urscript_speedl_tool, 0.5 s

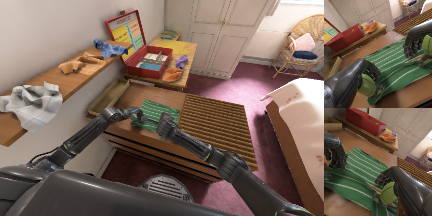R -5 584 362, -19 97 15, 31 -9 95, 26, tips 15 26 124, 21 67 125, 4 68 125, -13 68 122, -27 70 109. L -140 580 391, 24 97 1, -31 8 -95, 26, tips 15 -27 124, 21 -67 125, 4 -68 125, -13 -68 121, -28 -70 109. Base. Head 12 50. Camera 1308, 0 77 64, 100 0 0

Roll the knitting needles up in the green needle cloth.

speedl(in_tool([0.003, 0.007, -0.014, -0.02, 0.00, -0.01]), a=5) # right
rq_move(183) # right
set_thumb([0.000, 0.000, 0.000]) # right
set_index([0.000, 0.000, 0.000]) # right
set_middle([0.000, 0.000, 0.000]) # right
set_ring([0.000, 0.000, 0.000]) # right
set_little([0.000, 0.000, 0.000]) # right
speedl(in_tool([0.004, -0.007, -0.014, 0.03, 0.00, 0.01]), a=5) # left
rq_move(183) # left
set_thumb([0.000, 0.000, 0.000]) # left
set_index([0.000, 0.000, 0.000]) # left
set_middle([0.000, 0.000, 0.000]) # left
set_ring([0.000, 0.000, 0.000]) # left
set_little([0.000, 0.000, 0.000]) # left
set_base([0.000, 0.000, 0.000])
set_head([0.00, 0.00])
